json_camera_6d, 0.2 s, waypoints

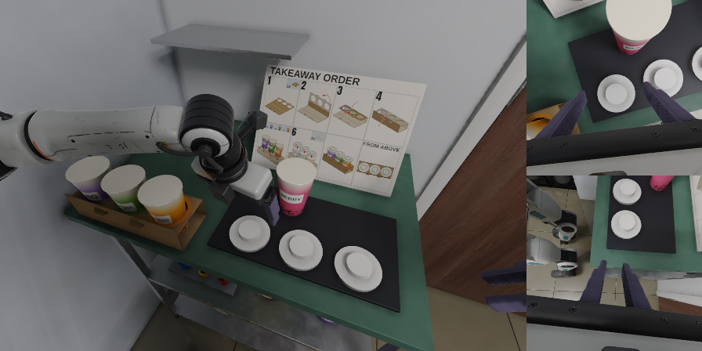R 346 170 353, -45 48 75, 42 -63 66, 30. L -30 70 517, 15 50 85, 87 34 -36, 108. Base. Head 14 44. Camera 509, 0 -73 -69
{"right": {"position": [0.346, 0.170, 0.353], "rotation": [-0.787, -0.612, -0.081, 0.420, -0.627, 0.656], "gripper": 0.030}, "left": {"position": [-0.030, 0.070, 0.517], "rotation": [0.472, -0.792, 0.386, 0.869, 0.344, -0.357], "gripper": 0.108}, "base": [0.000, 0.000, 0.000], "head": [0.237, 0.759]}

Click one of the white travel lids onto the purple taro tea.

{"right": {"position": [0.346, 0.170, 0.353], "rotation": [-0.786, -0.612, -0.082, 0.420, -0.627, 0.656], "gripper": 0.030}, "left": {"position": [-0.030, 0.075, 0.523], "rotation": [0.474, -0.792, 0.386, 0.868, 0.344, -0.359], "gripper": 0.108}, "base": [0.000, 0.000, 0.000], "head": [0.235, 0.758]}
